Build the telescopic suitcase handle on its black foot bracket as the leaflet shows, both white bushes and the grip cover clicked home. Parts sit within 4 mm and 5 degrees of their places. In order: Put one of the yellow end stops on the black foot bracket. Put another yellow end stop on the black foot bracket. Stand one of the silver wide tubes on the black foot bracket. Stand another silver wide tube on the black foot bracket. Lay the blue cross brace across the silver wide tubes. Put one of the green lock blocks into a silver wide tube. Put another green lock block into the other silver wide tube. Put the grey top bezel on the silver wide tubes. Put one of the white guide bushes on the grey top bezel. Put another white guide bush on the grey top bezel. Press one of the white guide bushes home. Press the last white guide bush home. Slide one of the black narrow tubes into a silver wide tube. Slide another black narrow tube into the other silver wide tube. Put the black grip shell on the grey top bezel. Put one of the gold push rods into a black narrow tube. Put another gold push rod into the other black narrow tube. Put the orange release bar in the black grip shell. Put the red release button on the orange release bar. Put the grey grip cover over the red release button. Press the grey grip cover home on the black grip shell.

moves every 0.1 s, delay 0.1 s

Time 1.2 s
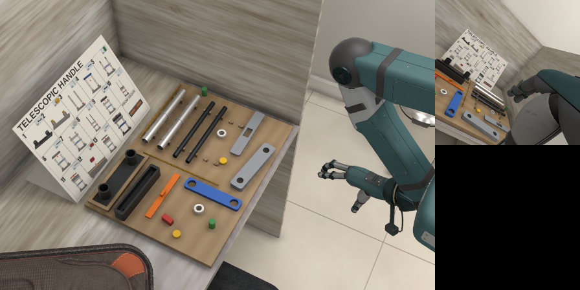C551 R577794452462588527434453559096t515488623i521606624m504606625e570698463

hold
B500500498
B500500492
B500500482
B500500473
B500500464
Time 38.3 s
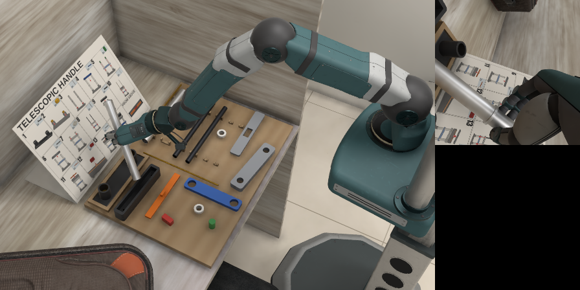C551 R434816513454566559417491445019t516529624i522562626m505563625e533710493

R485492474515488504500
R485492474515488505500
R485492474516488505500
R485493474516489504500
R484491474516489505500
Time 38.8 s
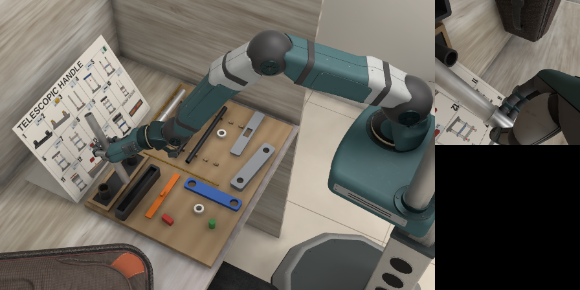C551 R426812500436545563431504428019t516529624i522562626m505563625e531713486

R483491474515490505500
R483491477513491505500
R483492480511493504500
R485497486508495502500
R488502491504497500500
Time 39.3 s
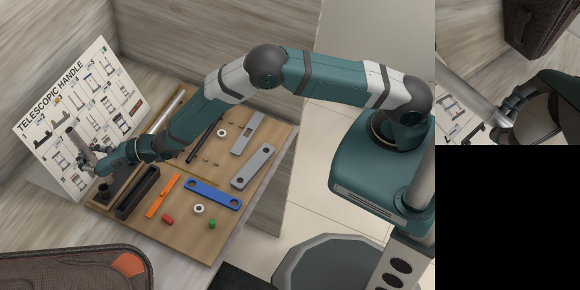C551 R416807489424525561442517421019t516529624i522562626m505563625e529717480

R493504496
R497505498
hold
hold
R500500500
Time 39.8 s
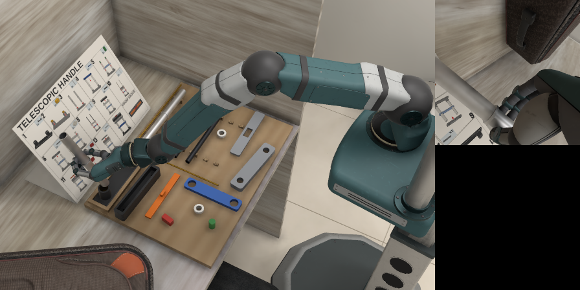C551 R414809488424524560443519420019t516529624i522562626m505563625e528721479

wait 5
R498501500498501498500
R496503500496501497500
R496504501497501497500
R497505501498501498500
R496503500
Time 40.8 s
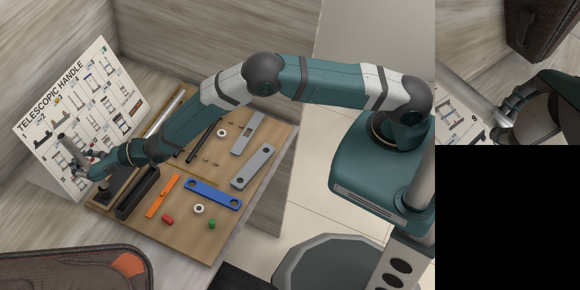C551 R412810488425528560443518420019t516529624i522562626m505563625e528722479

R496502499
R497501499500500501500
R500502500500500502500
R501502500500500502500
R502502500500500502500
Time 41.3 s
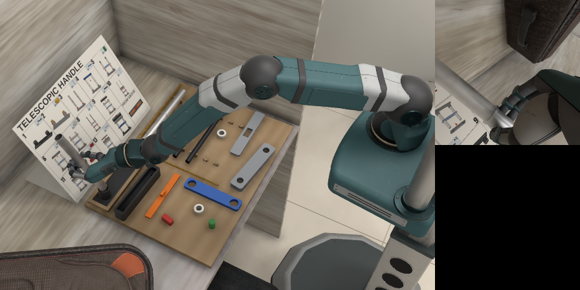C551 R411811488425528560442517420019t516529624i522562626m505563625e527725479

hold
hold
hold
R503500500500500502500
R506499500500500504500
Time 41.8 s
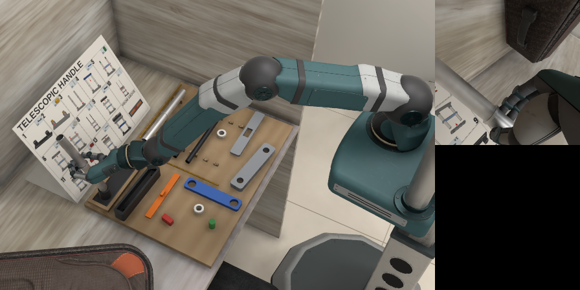C551 R411812488425527560442516420019t516529624i522562626m505563625e527725479

R510499500501500508500
R513499500501500511500
R516501500501500513500
R517502500501500514500
R517504500501500514500
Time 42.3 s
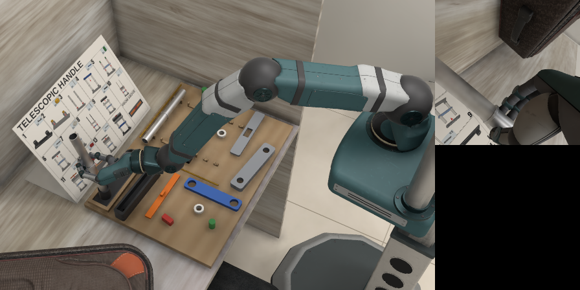C551 R416811487421515560440508420019t516529624i522562626m505563625e527726479

R515507500501500512500
R510510500500500509500
R507512501500500506500
R503510501
R501506501t502512497i498491497m500497499
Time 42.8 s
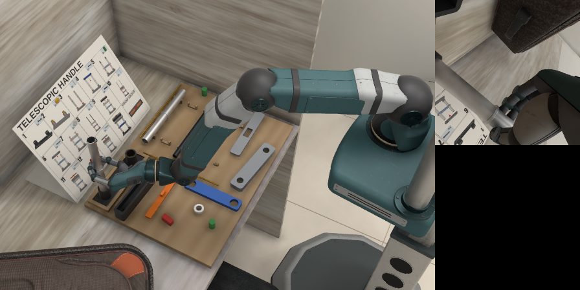C551 R423815487420500560440497420019t516529624i522562626m505563625e526734479

R500503500t501504499i499497499m500499499
R500501500t500499500i500501500m500501500
Rt500497500i501503500m500503500
Rt500495500i501505500m500505500
Rt500488500i500514499m500512500
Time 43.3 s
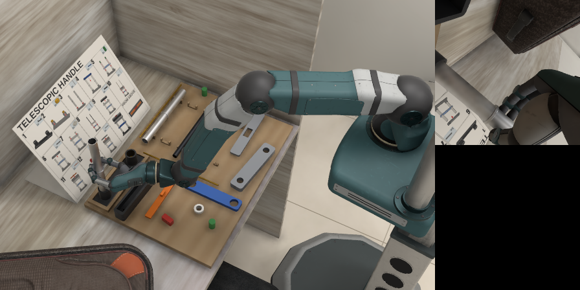C551 R423817487420500560440497420023t516527624i522564626m504565625e525736479

Rt499492500i499512500m500509501
Ri499507500
hold
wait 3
R503500498
R506500496t500501500i500499500m500499500
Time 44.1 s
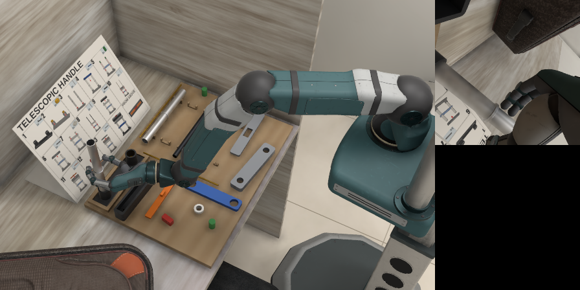C551 R423817487420500560440497420043t515518624i521575626m504575626e525736479

R512500492500499500500
R516500491499498500500
R520500493497499499500t500501500
R521499499494500497500
R521499508490501495500
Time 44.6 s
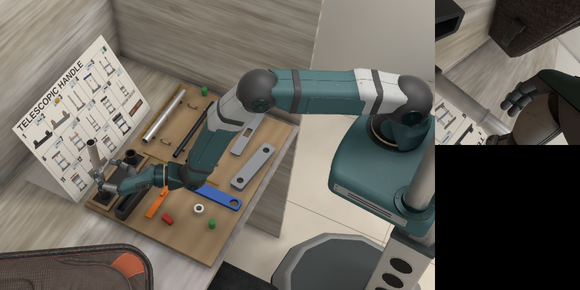C551 R429817484419501558442496419041t515519624i521575626m504574626e526733478

R520499516486503494500
R518499522484505493500
R517499525483506493500
R517499526483507493500
R517499527483507493500
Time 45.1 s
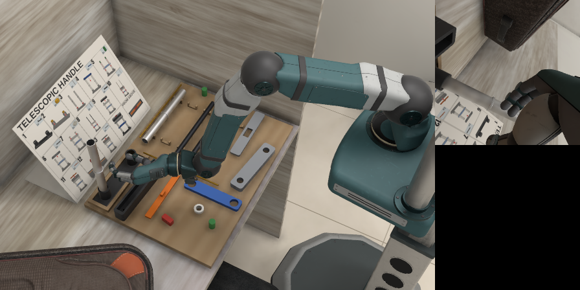C551 R440817491424524560436483425040t515519624i521575626m504574626e528722482

R516501529483508493500
R515505532484509493500
R513508536485510493500
R512510540485511493500
R512512542485512493500
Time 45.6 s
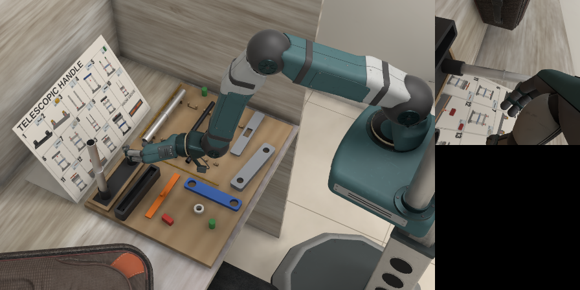C551 R448820506437550560423472442040t515519624i521575626m504574626e531715490

R511513543486512493500
R510513542486513494500
R511513542486513494500
R511513542486513495500
R511512541486513495500
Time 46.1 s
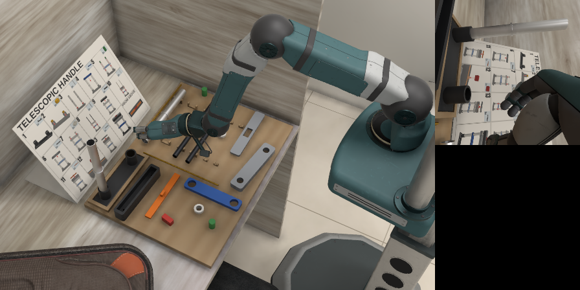C551 R454827527456571555410470468040t515519624i521575626m504574626e533714501

R510512539486513495500
R509511537486513495500
R506510533486513495500
R505508530486513495500
R504507527486513495500
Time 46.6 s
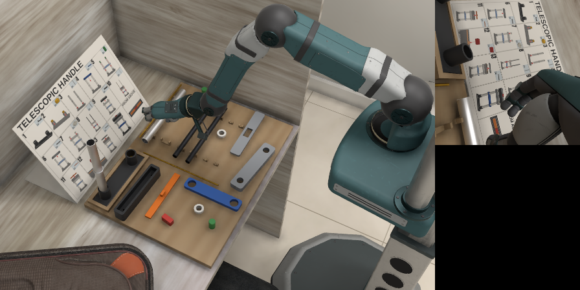C551 R460834545475586544404473497040t515519624i521575626m504574626e536715511

R503507525486513495500
R503508525486513495500
R503508524486513495500
R503508525487513495500
R503507524487513495500
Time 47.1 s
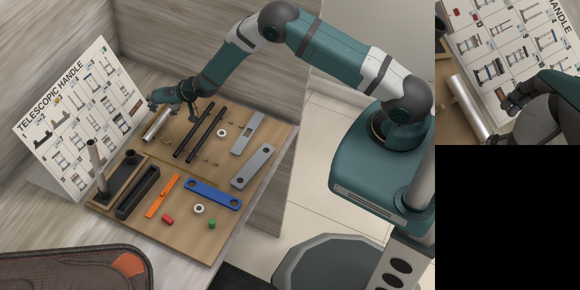C551 R462839557491597524404485525040t515519624i521575626m504574626e538718518

R503507522488513495500
R502506519490511496500
R502504514493508497500
R502502509496505499500
hold
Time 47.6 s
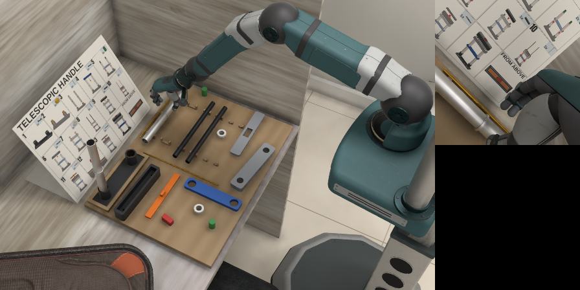C551 R463842566502600506411499546040t515519624i521575626m504574626e540724523

hold
R500500500500500500500
hold
R500501500
R500505501
R500509501
R500514501500500499500
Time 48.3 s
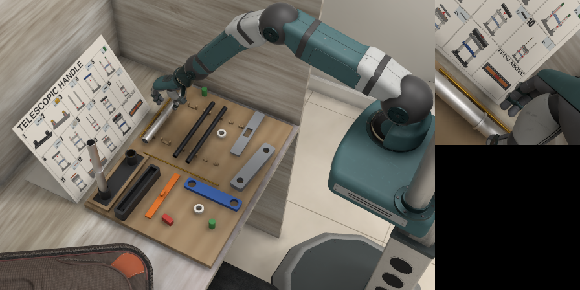C551 R464843567502600504412500548040t515519624i521575626m504574626e540725523

R500516500
R500515500
R500512501
R500509501
R500505500
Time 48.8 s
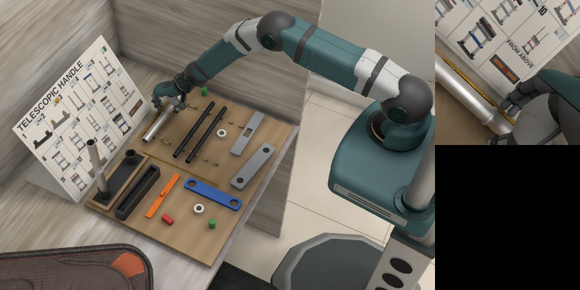C551 R464850568503600504412501547040t515519624i521575626m504574626e539731524

R500502500
hold
Rt500505500i500494500m500494500
hold
Ri500494500m500494500
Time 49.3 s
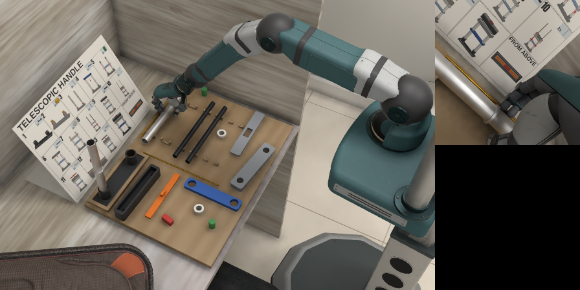C551 R464852568503600504412500547036t515521624i521572626m504571626e539733524

Rt500504500i500494500m500494500
Rt500504500i500494500m500494500
Rt500504500i500494500m500494500
Rt500504500i500493500m500494500
Rt500505500i500498499m500499499
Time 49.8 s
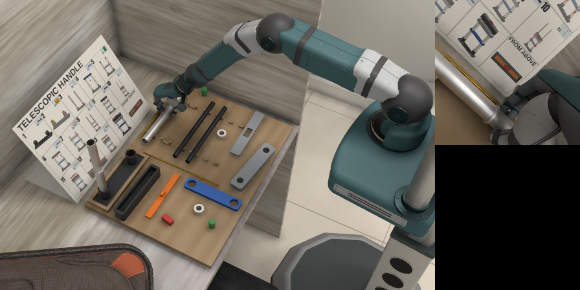C551 R463851568503600504412500547022t515527624i521563626m504563626e539733524

Rt500503499i500496498m500497498
R501501499t500509497i499493497m500496497
Rt501514496i499489497m500493498
Rt501515496i499489497m500493498
hold
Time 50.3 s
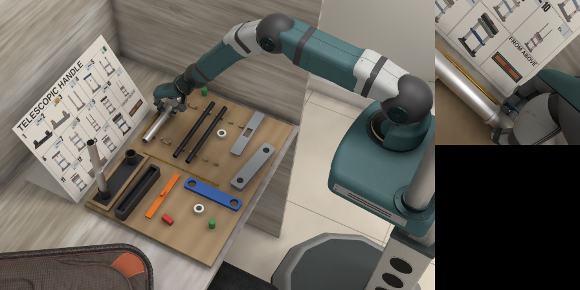C551 R463852568503600504412500547019t515529624i521562625m504562626e539733524

hold
R501496500
R501492500
R500485498501499500500
R497480496502496500500
R494478492505493500500
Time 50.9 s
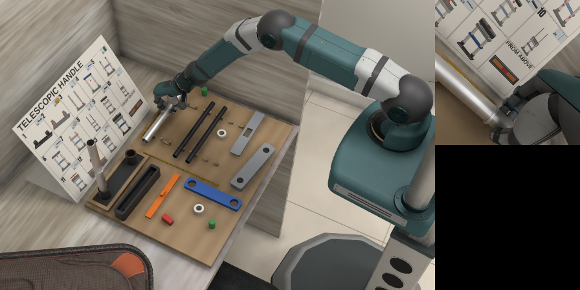C551 R464849567503600505412500547018t515529624i521562625m504562626e539730524

R492479488507490501500
R491481483510487501500
R489484481511485501500
R489485481512484500500
R489486481512484500500
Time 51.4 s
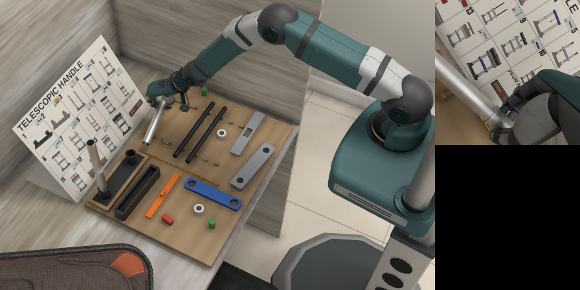C551 R459838561499598521404493526018t515528624i521562625m504562626e538721519

R489485481513485501500
R489486480513485501500
R488485480513485501500
R489486480513485501500
R489486480513486502500
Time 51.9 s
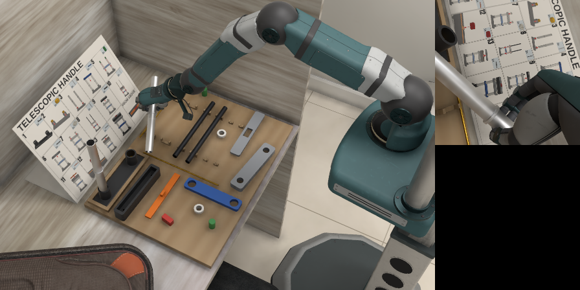C551 R453831552489591541401489497018t515528624i521562625m504562626e537716513

R489486480514486502500
R490486480514486501500
R489486481514486502500
R489486481514487502500
R489487481514487502500
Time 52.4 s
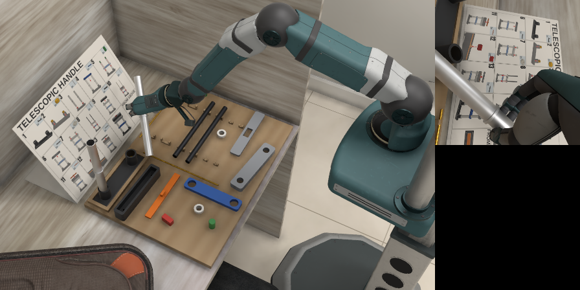C551 R448824544476579556404491472018t515528624i521562625m504562626e536711507

R490487481514488502500
R491487482514488502500
R491487483514489502500
R492489485513491502500
R492490486512491503500
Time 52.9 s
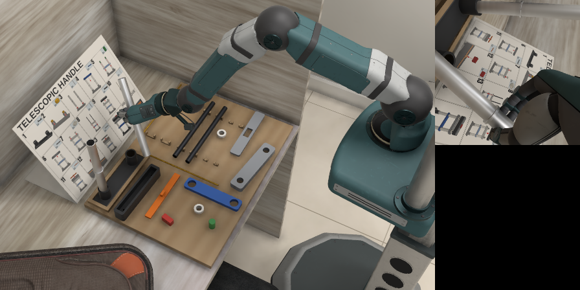C551 R441816534459560568414498450018t515528624i521562625m504562626e535709501

R492491487511492503500
R492491486511492502500
R493491486511493502500
R493490487511493503500
R492490487512493503500
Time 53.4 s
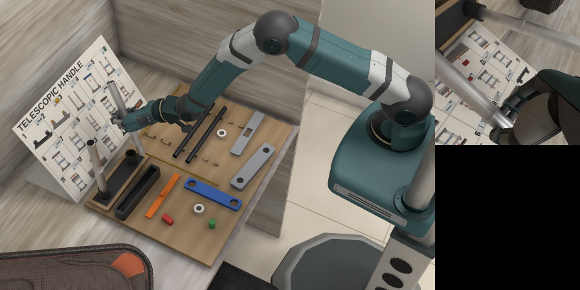C551 R437811528448546572421505440018t515528624i521562625m504562626e534709498

R492490487512493502500
R492491487512493502500
R493494488510494502500
R493498490509495502500
R493504493506497501500t500515496m500495498
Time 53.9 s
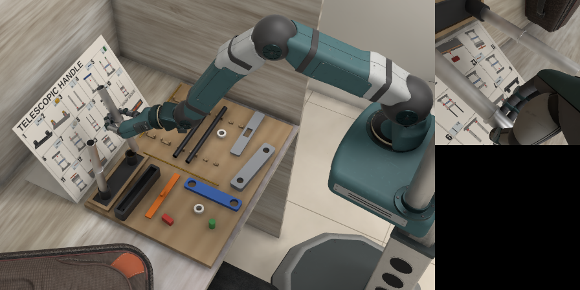C551 R433806522438528573428516433018t515528624i521562625m504562626e533709494

R494508496504498500500
R496508499
R498506500
R500503500
hold
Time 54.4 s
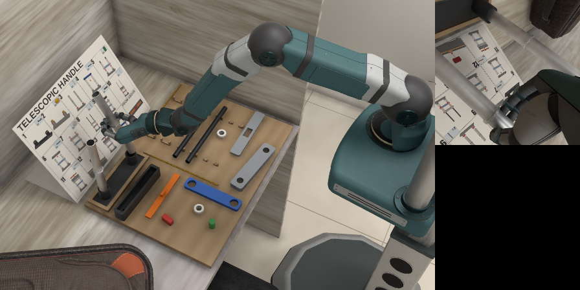C551 R430809520435523573430520431018t515528624i521562625m504562626e532714493

hold
R500500500
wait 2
R498503500500500498500
R496505500
R495506500499500498500
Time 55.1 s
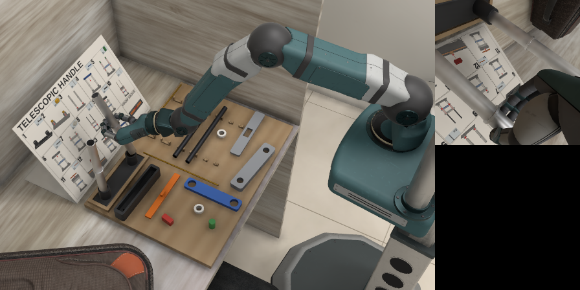C551 R429810520436524573430521431018t515528624i521562625m504562626e531714493

R496505500
R496502500
R496501500
R498501500500500501500
R500502500501500502500
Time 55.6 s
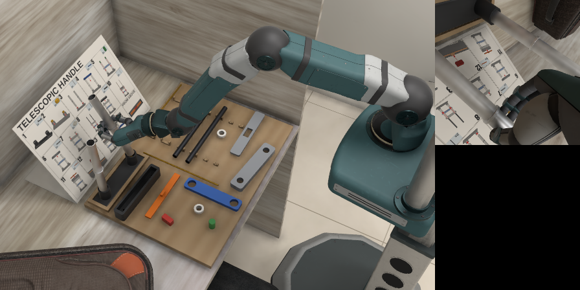C551 R427812520436526572431521431018t515528624i521562625m504562626e531717493

R502502500501500502500
R502502500500500502500
hold
hold
hold
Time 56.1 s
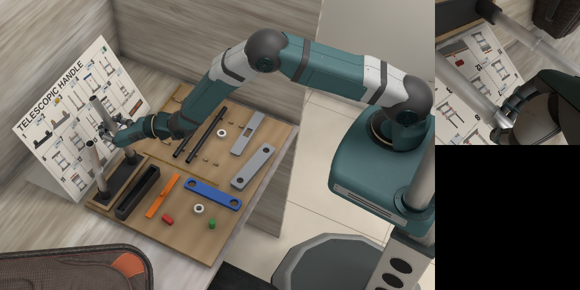C551 R428812520435523573430519431018t515528624i521561625m504562626e530718494

hold
R503500499501500502500
R506499499501500504500
R510499498502500508500
R513499498503500512500
R516501497504500513500
R517502497504500514500
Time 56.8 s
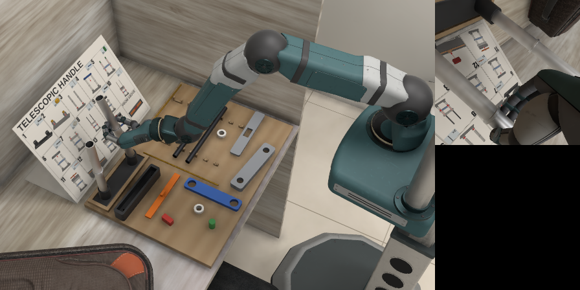C551 R431812519433515573428513431018t515528624i521561625m504562626e530720494

R516503497503500514500
R515507497503500512500
R510510498502500509500
R506512499501500506500
R503510500501500503500
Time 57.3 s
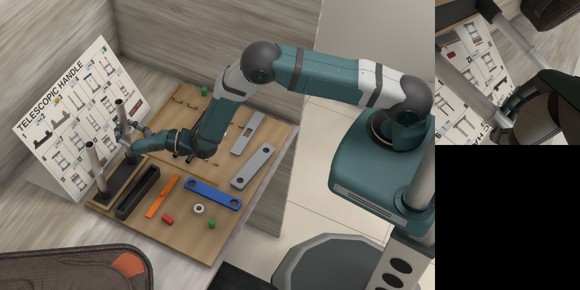C551 R439814518432497573427502432018t515528624i521561625m504562626e528728494

R502507500t500512497i500493498m500496499
R501503500t500504499i500497499m500499499
Rt500499500i500501500m500501500
Rt500497500i500503500m500503500
Rt500495500i500505500m500505500
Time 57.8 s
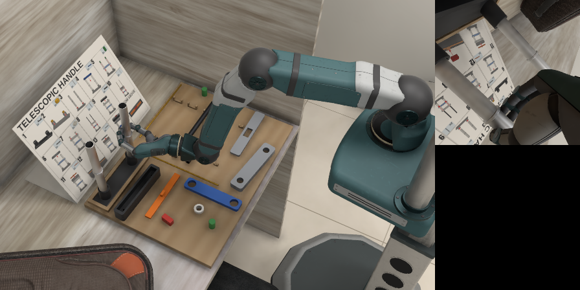C551 R439817518432494573427500432020t515527624i521562626m504563626e527733494

R500500500t500488500i500514500m500514500
Rt500492500i500512500m500511500
Rt500496500i500508500
hold
hold
